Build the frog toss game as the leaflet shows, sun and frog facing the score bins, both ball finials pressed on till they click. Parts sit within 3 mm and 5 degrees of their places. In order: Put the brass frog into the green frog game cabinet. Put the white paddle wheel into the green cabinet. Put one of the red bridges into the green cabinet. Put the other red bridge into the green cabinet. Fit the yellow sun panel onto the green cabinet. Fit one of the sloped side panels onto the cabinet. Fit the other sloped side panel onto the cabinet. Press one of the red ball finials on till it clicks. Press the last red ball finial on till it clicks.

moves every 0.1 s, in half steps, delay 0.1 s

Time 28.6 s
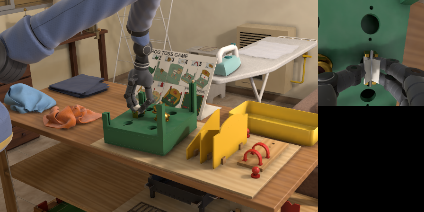C521 R472668693488599506415487551007t500485675i515514678m485515678e495520598

R496506499
R496502499
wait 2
Rt500516493i500484493m500486494
Rt500504499i500496499m500496499
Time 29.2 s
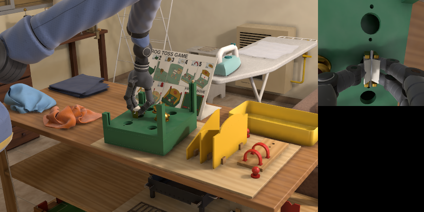C521 R472670693488599506415487551007t500485675i515514678m485515678e495520599

Rt500499500i500501500m500501500
Rt500498500i500502500m500502500
R498500498t500497500i500503500m500503500
Rt500495500i500507500m500505500
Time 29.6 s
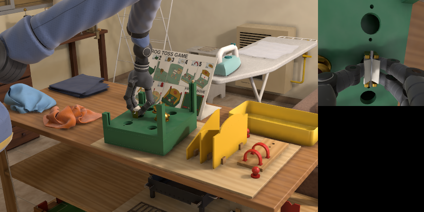C521 R472670693488599506415487551011t500483676i515516678m485517678e495521599

Rt500486501i500515500m500514500
Rt500485501
Rt500492500i500507500m500507500
Rt500497500
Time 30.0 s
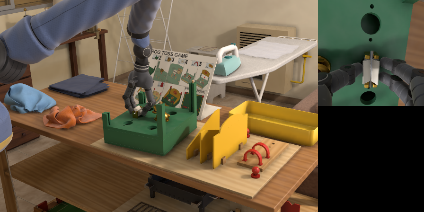C521 R471670693488599506415487551035t500471677i515528678m485528678e495521599

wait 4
R498496498
hold
R498492498
R498478498
R500458498500502500500t500501500
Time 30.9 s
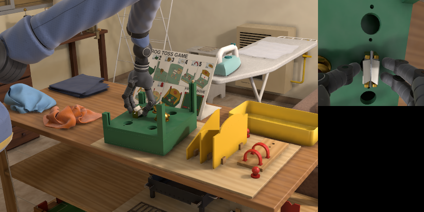C521 R472669693488599506415487551039t500468677i515530678m485530678e495520599

R505436495500504500500
R517420489500508500500e486470458
R537410476500516500500
R558406465498526498500
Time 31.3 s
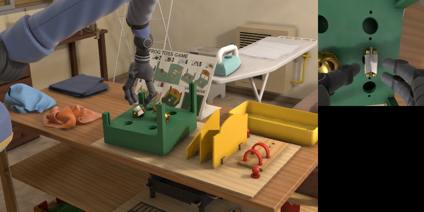C521 R474658692488599506416487553038t500469676i515530678m485530678e493516592

R576416455498536498500
R588428449496540499500
R597444443496542499500e487494437
R603454441495544497500
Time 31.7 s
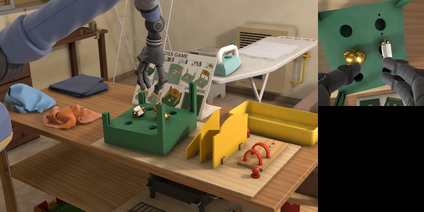C521 R489641684490599509431487571038t500469676i515530678m485530678e490513574

R604466438495544497500
R606474436495544497500
R610482436495542497500e494504473
R610490436495542497500e495504482
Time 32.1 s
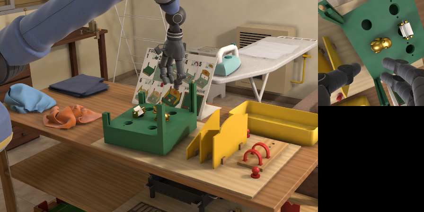C521 R510634672493599509456489589038t500469676i515530678m485530678e488513562

R610496436493544497500
R608502436495544497500
R608510436495542497500
R608518434495542497500
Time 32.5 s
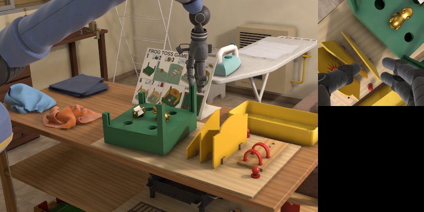C521 R534633659497600508485491599038t500469676i515530678m485530678e487515557

R608524436495544497500e520528509
R606530438495544497500
R604538438496544499500
R598550439496544499500
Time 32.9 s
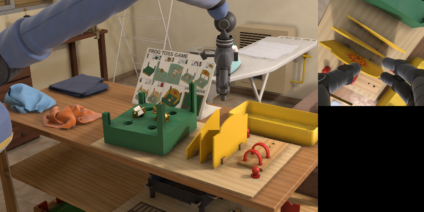C521 R557638646499600506516494599038t500469676i515530678m485530678e490520556

R595560442495542497500
R587570447495542497500
R574582453496538499500
R559588461498532498500e534574525
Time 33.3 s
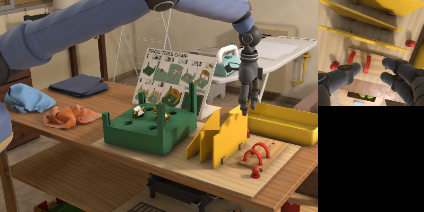C521 R577650635500600504545496589038t500469676i515530678m485530678e497532559

R540586472497520496500e527566520
R524572482497510496500e522562513
R509554491e517554508
R501536496e511538506
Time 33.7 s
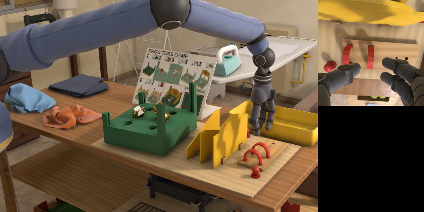C521 R586668629500600503559498581038t500469676i515530678m485530678e502544562

R495518497e507524507
hold
hold
hold
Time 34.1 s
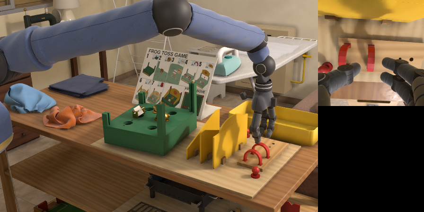C521 R587674628501600502559498581038t500469676i515530678m485530678e503548562

R498508498502502500500i500499500
R496520499t500506499i500495499m500495499
R496528499t500503500i500496500m500497500
R496526499t500506498i500494499m500495499
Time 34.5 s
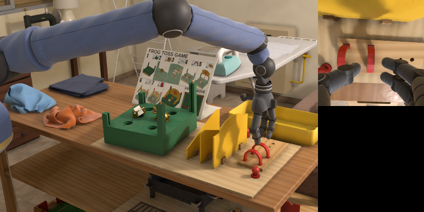C521 R587676628501600503560497580036t500471676i515529678m485529678e503549562

R496522499t500514496i500489497m500489497
R496514499t500502500i500498500m500499500
R496504499500500498500t500495502i500503501
Ri500506502m500505502
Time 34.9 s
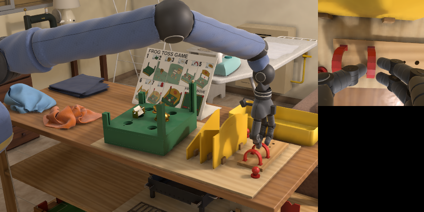C521 R587681628501600503560497580017t500481674i515520676m485521676e504553562

hold
hold
Rt500504500i500496500m500496500
Ri500495500
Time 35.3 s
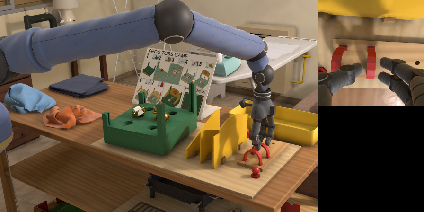C521 R587681628501600503560497580029t500473676i515525678m485525678e504553562

Rt500504500i500495500m500495500
Rt500504500i500495500m500495500
Rt500504500i500495500m500495500
Rt500504500i500495500m500495500
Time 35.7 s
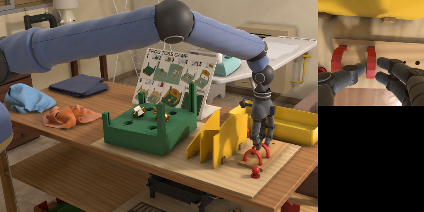C521 R587682628501600503560497580017t500479676i515519678m485519678e504553562

Rt500504500i500495500m500495500
Rt500501500i500499500m500499500
Rt500505498i500496498m500496498
Rt500510495i500492496m500493496
Rt500513494i500490495m500490496
Ri500490496
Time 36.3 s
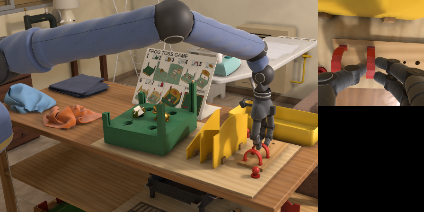C521 R587682628501600503560497580012t500482676i515516678m485516678e504553562

hold
hold
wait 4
R495480497
R495462497
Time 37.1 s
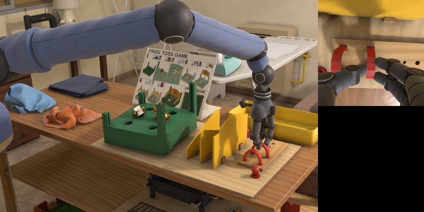C521 R587682628501600503560497580011t500482676i515516678m485516677e504553562

R494438499500498500500
R492422501500496500500
R487400506500488500500e487448510
R481386511500480500500e482432515
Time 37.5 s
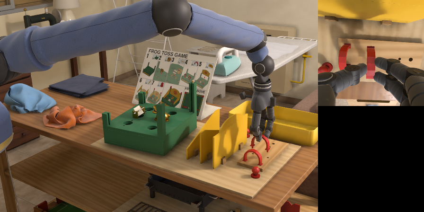C521 R586671628502600503559497581011t500482676i515516678m485516677e502546561

R471378520500470500500e476424518
R460382528500464500500e475426520
R447388538500460500500
R436398548500460502500
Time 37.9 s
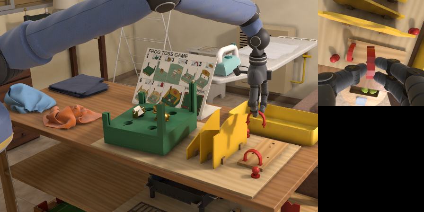C521 R581648632502600503542496591011t500482676i515515678m485516677e496529561

R425414557500460502500
R414430563500458502500
R407446570500458500500
R403458573500460500500e484462527
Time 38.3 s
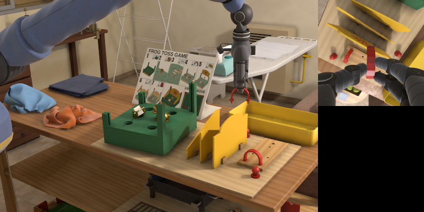C521 R567630644501600504513496599011t500482676i515516678m485516677e489515563

R400474577500460502500e488470530
R398484577500460502500e492478531
R396496578500458502500e499488533
R396504580502458502500e501492536
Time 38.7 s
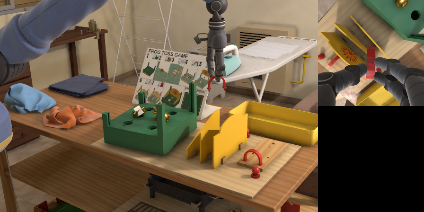C521 R547624660501600503484497599011t500482676i515515678m485516677e485507568

R398512579502460502500e504496542
R398520577502460502500e505498548
R400526577502460502500
R400530575502460502500
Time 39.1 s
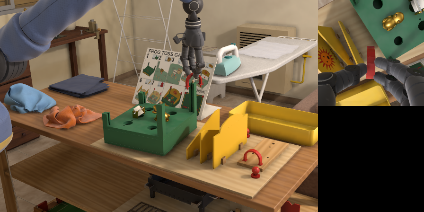C521 R526626676500600503456497590011t500482676i515516678m485516677e484503576

R401536573502460502500
R402542575502458502500
R405548572502458502500
R407554570502460502500e504508582
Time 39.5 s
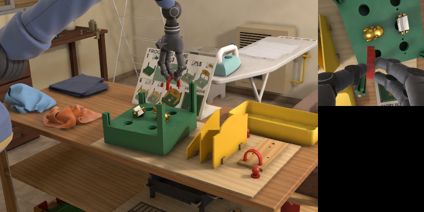C521 R506634692499600503432497573011t500482676i515516678m485516677e484502590

R412558565503466504500
R420560562503472504500
R434560548504480501500
R451556535504490501500
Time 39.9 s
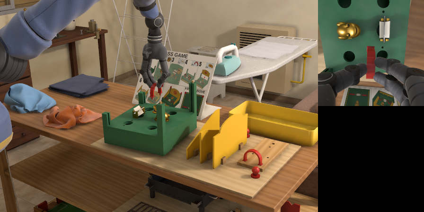C521 R488646706497600502416497554011t500482676i515516678m485516678e484503608

R471546520
R485532510
R494516501502500500500
R496504499
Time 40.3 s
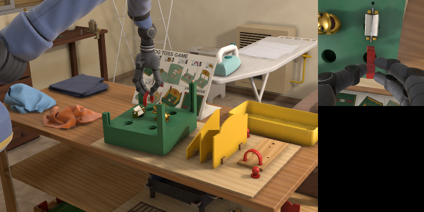C521 R482657712496600503413496550011t500482676i515516678m485516678e485507617

hold
hold
R498496500
hold
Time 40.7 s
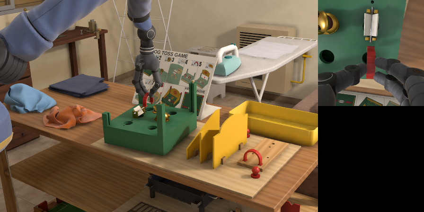C521 R481657712497600503413496549011t500482676i515516678m485516678e485508617

R498498500
R500498500
hold
hold
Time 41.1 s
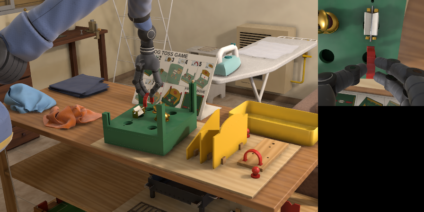C521 R482658712497600503413496549011t500482676i515516678m485516678e485508617

hold
R498498498
R498502498
R498506498
R498508498
R498506498
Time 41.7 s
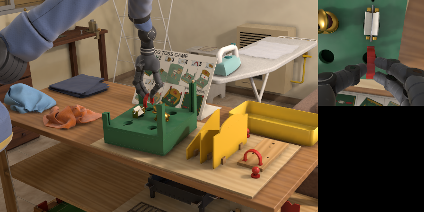C521 R482659712497600503413496549011t500482676i515516678m485516678e486508618

R498506498
R496506499
R496508499
R498508498
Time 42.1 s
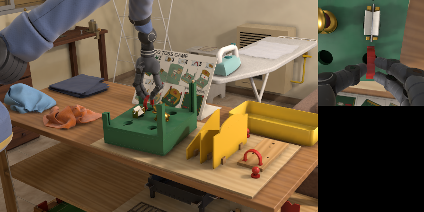C521 R482661712497600503413496549011t500482676i515516678m485516678e486510618

R498508498
R498506498
R498506498
R498504498
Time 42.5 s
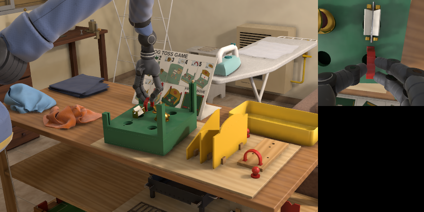C521 R482663712497600503413496549011t500482676i515516678m485516677e487511619

hold
hold
R498496498
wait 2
Ri500491497m500489496
Rt500507498i500494499m500494498
R496500499t500501500i500499500m500499500
Rt500499500i500501500m500501500
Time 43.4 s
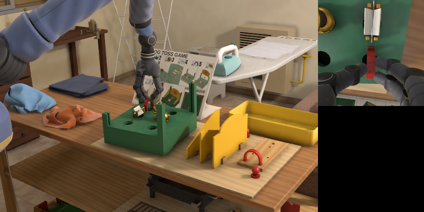C521 R482664712497600503413496549012t500482676i515516678m485516678e487511620

Rt500498500i500503500m500503500
Rt500497500i500504500m500504500
R498498498t500494500i500507500m500507500
Rt500490500i500510500m500510500
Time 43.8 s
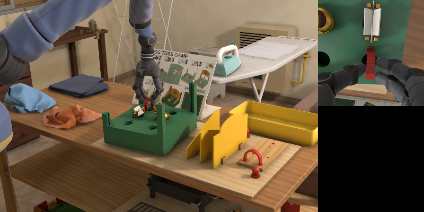C521 R482664712497600503413496549018t500479676i515519678m485520678e487511620

Ri500509500
Rm500506500
hold
hold
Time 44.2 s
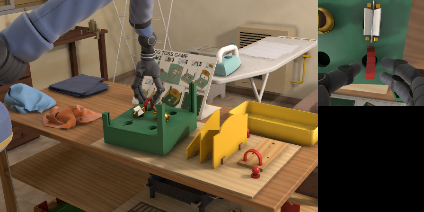C521 R482664712497600503413496549037t500470676i515529678m485529678e487511620

hold
R498490498
R498474498
R503456492500502500500
R517438479500504500500
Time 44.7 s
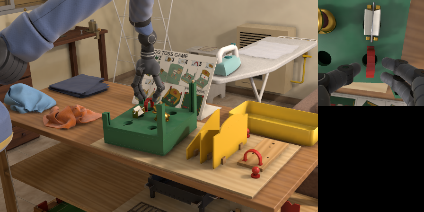C521 R482661712497600503413495550038t500470676i515529678m485530678e487510619

R535430463500510500500
R556430441498522500500
R572438425498534500500
R581450416498542500500
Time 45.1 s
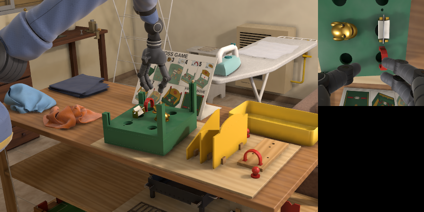C521 R491648703497600504419495559038t500470676i515529678m485530678e486506605

R586458411498544498500e507510410
R588466408498546498500e504510417
R587472406496548499500
R589480404496548499500
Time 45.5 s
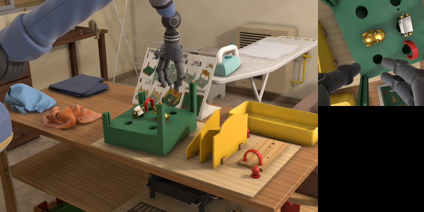C521 R509640685497600505442495582038t500469676i515529678m485530678e488508583

R591486404498548498500
R593492404498546498500e502520441
R591496404496546499500e499516452
R591500406496548499500e500518458
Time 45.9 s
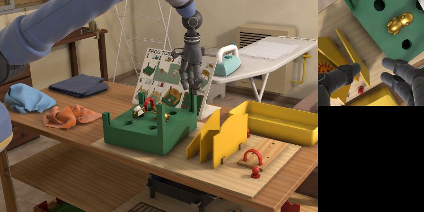C521 R529638665498600505473495596038t500469676i515529678m485530678e489513566

R589506406498548498500e502522459
R591512404498548498500
R591518404498546498500
R589526404498546498500
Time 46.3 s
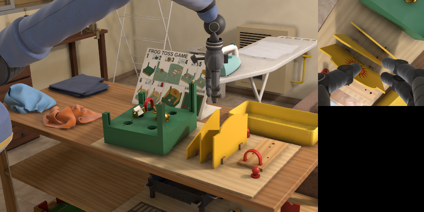C521 R548640646499600504507496600038t500469676i515529678m485530678e488517556

R586534409498548498500
R582546411498548498500
R577560416498546498500e523552493
R570574423498542498500e526558498
